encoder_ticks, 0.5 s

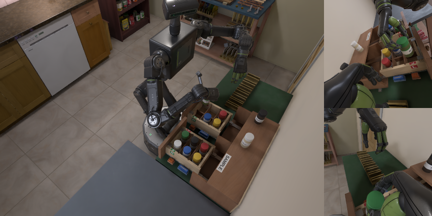R joints 37 39 -22 126 84 -88 25, 352 -90 226, -35 35 -87, 70 71 0, 36, tips 16 19 124, 24 69 126, 6 70 125, -10 43 55, -22 42 50. L joints 75 47 -58 117 88 -75 3, 419 93 264, 0 -1 -100, -43 90 -1, 49, tips 15 -15 124, 24 -79 125, 6 -79 125, -10 -40 66, -22 -39 59. Torso joints 454. Base. Camera 662 -938 1213, -38 48 -79, 79 61 -1
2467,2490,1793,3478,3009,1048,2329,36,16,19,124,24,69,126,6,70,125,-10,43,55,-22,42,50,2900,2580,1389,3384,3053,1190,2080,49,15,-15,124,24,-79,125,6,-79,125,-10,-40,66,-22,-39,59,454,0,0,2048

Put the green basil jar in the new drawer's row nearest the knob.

2456,2490,1789,3475,3004,1054,2318,21,17,39,120,23,60,123,6,59,122,-10,44,55,-22,41,51,2900,2580,1389,3384,3053,1190,2080,49,16,-15,124,24,-79,125,6,-79,125,-10,-40,66,-22,-39,59,454,0,0,2048
